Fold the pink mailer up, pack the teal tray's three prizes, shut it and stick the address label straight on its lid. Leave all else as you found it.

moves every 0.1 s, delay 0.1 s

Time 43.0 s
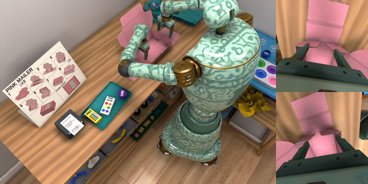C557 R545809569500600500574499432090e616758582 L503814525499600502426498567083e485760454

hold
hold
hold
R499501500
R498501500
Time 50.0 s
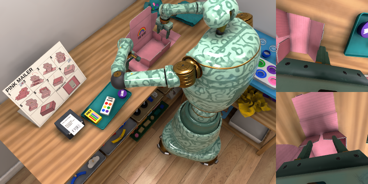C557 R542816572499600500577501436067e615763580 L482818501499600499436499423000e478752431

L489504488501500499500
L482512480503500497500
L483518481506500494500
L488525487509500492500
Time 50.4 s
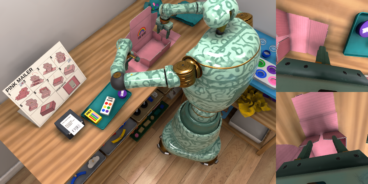C557 R543816572499600500577501436067e615763580 L479819498501600501436502423000e477752426

L494528494512500491500
L500527500514500489500
L503522504513500489500
L505512507508500493500
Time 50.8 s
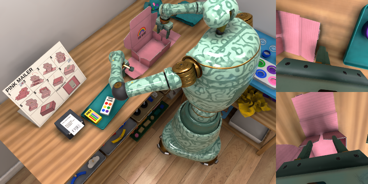C557 R543816572499600500577501436067e615763580 L476830495515597518437523426000e480758416

L506503510
L507494510501500499500
L507484510
L507474510
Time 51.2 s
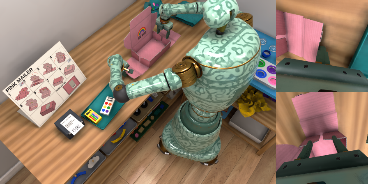C557 R543816572499600500577501436067e615763580 L479831498521594525439533428000e480760416

L509469513
L512468516
L514470519
L516473521
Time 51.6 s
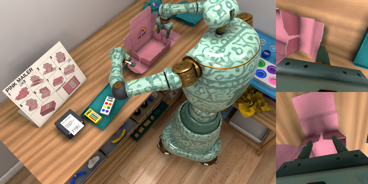C557 R543816572499600500577501436067e615763580 L483820502521594525439533428000e479756418

L518476523
L518480524
L517484523500500500500
L511491515
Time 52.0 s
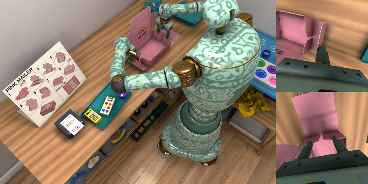C557 R542816572499600500577501436067e615763580 L490809511521595525439533428000e478753426

hold
hold
hold
L501502503500500500540
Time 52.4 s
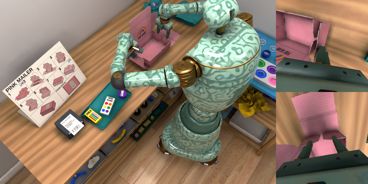C557 R542816572499600500577501436067e615763580 L493807515521595525439533427000e478752429

L504503507500500500540
L511504515501500499540
L517505522501500499519
L520510525501500499500
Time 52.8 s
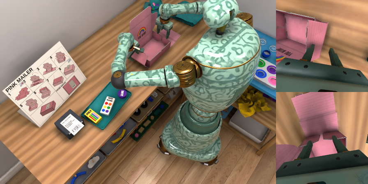C557 R542816572499600500577501436067e615763580 L496808519522594526440534428058e478754434

L519515523501500498500
L514518517500500499500
L509519511498500502500
L507516509496500507500
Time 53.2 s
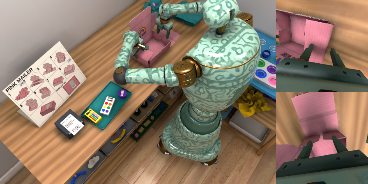C557 R542816572499600500577501436067e615763580 L503812527523594527440535428058e480757440

L506512508493499513500
L502513508494498518500
L498517507497498519500
L496516504499498516500
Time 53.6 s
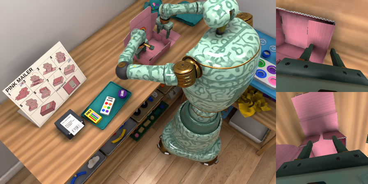C557 R542816572499600500577501436067e615763580 L505818530506598520437520425058e482757450

L496512502500499512500
L496510502500500510500
L495510502501500510500
L491511500503499512500
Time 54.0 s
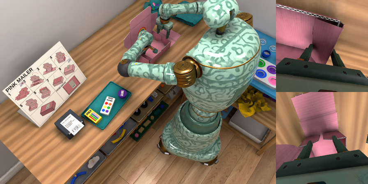C557 R543816572499600500577501436067e615763580 L503824531485597520436506424058e485759455

L488513498505499514500
L489511498506500512500
L491508499506500509500
hold
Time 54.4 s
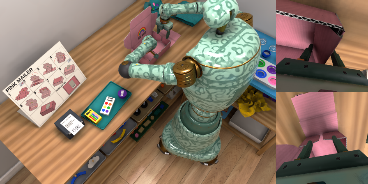C557 R543816572499600500577501436067e615763580 L500828531468591527436500423059e485763453

L497502500501500502500
hold
L498501500
R501510501500500499486 L498501500499500500460
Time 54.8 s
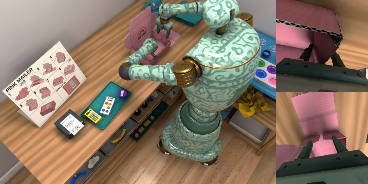C557 R543816572499600500577501436067e615763580 L499829531465589530436500423059e485763452

R501511500 L497501499499500500460
R500513499 L496501497499500500460
L495501496500499500477
R502513499
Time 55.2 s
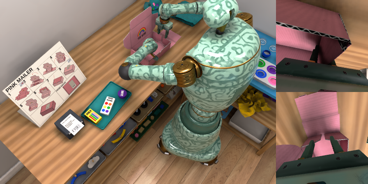C557 R542816573498600500577501436052e615763580 L499829530466589529436500424021e485763452

hold
hold
hold
hold
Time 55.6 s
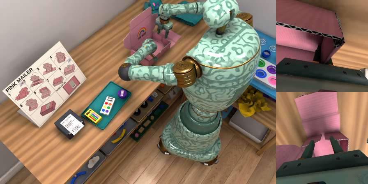C557 R542816573498600500577501436052e615763580 L498829529465589529436500423009e485763451

hold
R502513499500500498497
hold
hold
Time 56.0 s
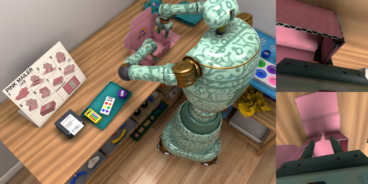C557 R542816572499600501577502436052e615763580 L498829529465589529436499423009e485763451

R502513500
hold
hold
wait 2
L499505502501500500507
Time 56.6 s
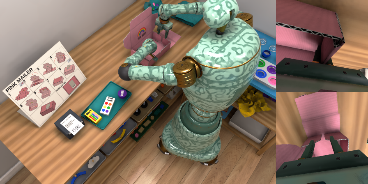C557 R542816572499600501577501436052e614763580 L498829529465589529436499423009e485763451

L499510501
L499512501
L500515501500499500507
L500518500
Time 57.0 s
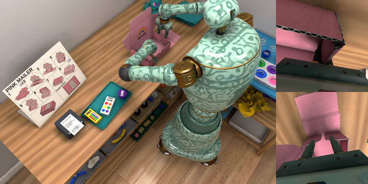C557 R542817572498600501577502436050e614763579 L498830529465589530436500423010e485764451

L500519500499500499507
L500519500
R502510501 L499516501
R502501502 L499508501500499501507
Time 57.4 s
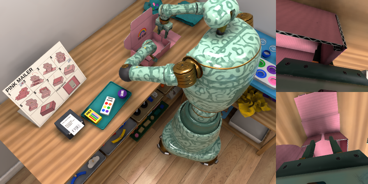C557 R542817572499600500577501436048e614763579 L498831529466590529436500424010e486764451

R503491503 L499502501
R502489502 L499501501
L499500501501500501500
R501498499
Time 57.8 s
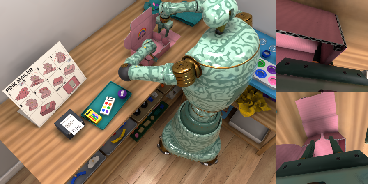C557 R543814573500600500577500436049e615762581 L498831530466590529436500423010e485764451

L500501499
R501500501500501500494 L500502499500500501504
R506498507500507500500
R512495514500513500500
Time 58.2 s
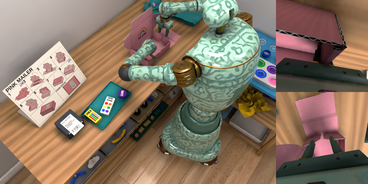C557 R544813574500600500574500433043e616761581 L498831530466589529436500423009e485764451

R513495515500517500494
R512496513500518500500
R510497512500519500494
R510497512500519500500
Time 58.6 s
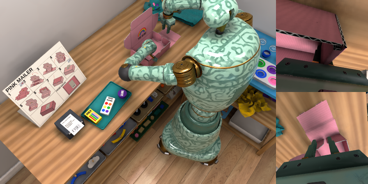C557 R548812580500600500557500418031e620759583 L498831530466590529436500423009e485764451

R511498512500519500494
R510498512499519500500 L500501499
R510499513499519500494 L500500499
R510499512500519500500 L499500500
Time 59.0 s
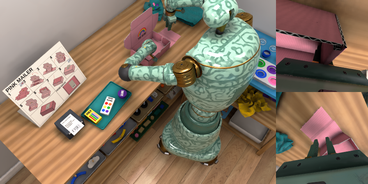C557 R553811586500600500528500404019e626756585 L498831530466589529436500423009e485764451

R511500512500519500494 L493499506500503501500
R510501512500519500500 L486499513500505501500e499494504
R510503513500519500496 L482499516500506500500
R510505513500519500500 L483499516501506500500
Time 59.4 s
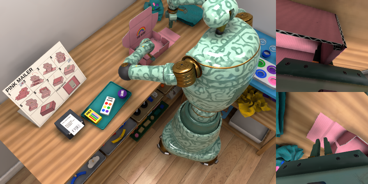C557 R557811591500600500503500400009e629755586 L494831533467589530432500427009e485763452

R510506512500519500497 L490501510
R509507511500519500500 L497503503
R509508510500519500497 L500503500500500501500
R509509510500519500500
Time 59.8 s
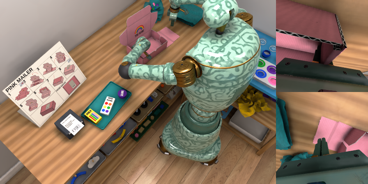C557 R561814596500600500475500403000e632755587 L490831537469590532429501430009e485762453

R508510510500519500500
R507511510500519500500
R507511510500519500500
R507511510500518500500
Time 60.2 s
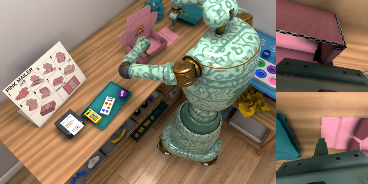C557 R564818600500600500449500414000e635756587 L490831537469590531429500430009e486762453

R508514511500517500500
R508515511500515500500
R506510508500510500500
hold
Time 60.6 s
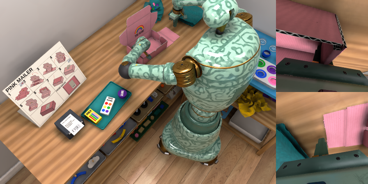C557 R567824605500600500430500429000e636758586 L490831537469590531429500430009e486762453

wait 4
R500499499
hold
R500499499
hold
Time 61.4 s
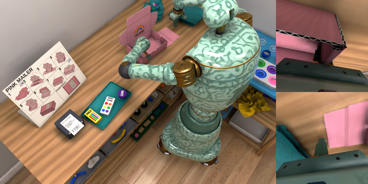C557 R568824605500600500429500430000e637758586 L490831537469590531429500430009e486762453

hold
R501513497500501500500
R502526495
R501527495501501500500 L500502499
R499519497
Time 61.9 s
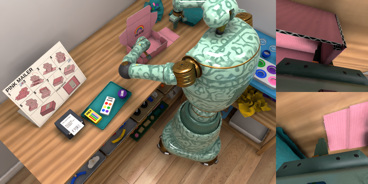C557 R568830604500600499428500430000e636760585 L490831537469590531429500430009e486762453

R497509497
R496502495
R494501494
R494500493
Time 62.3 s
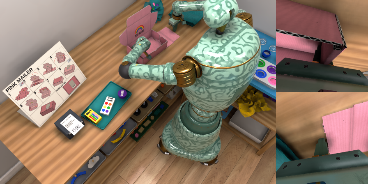C557 R567834603500600501428501431000e635763584 L490831537469590532429500430009e486762453

R495495495
R497489497
R496483496
R494480494
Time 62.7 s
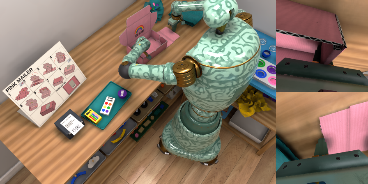C557 R566832601501600501428501431000e635762584 L490831537469590531429500430009e485762453

R492479492
R490480490
R488482488
R487484486
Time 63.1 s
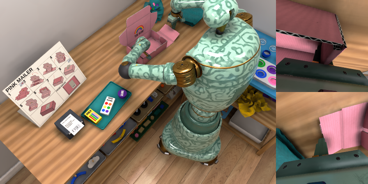C557 R564824599501600501428501431000e634758586 L490831536469590531429500430009e485762453

R485486485
R487490486
R498495498
R512502511498500501500
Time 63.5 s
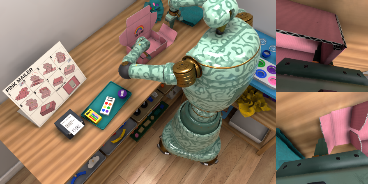C557 R559818595500600501428501431000e630756586 L490831536469590531429500430009e485762453

R519510518497500503500
R519518518495500506500
R513525513492500509500
R507528506489500511500
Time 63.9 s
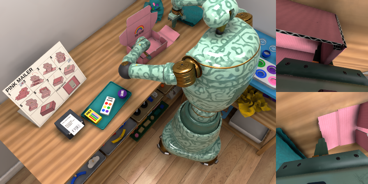C557 R566823601495600495428493431000e639759586 L490831537469590531428500430009e485762453

R501526500488500513500
R497521497488500513500
R494511495493500508500
R492502493498500503500
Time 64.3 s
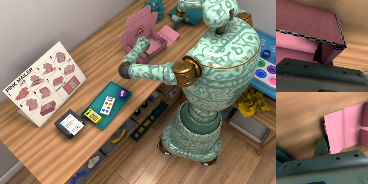C557 R566834601478595478431469434000e642765583 L490831537470590531428500430009e485762453

R492493492
R492483492
R492473492
R490469489
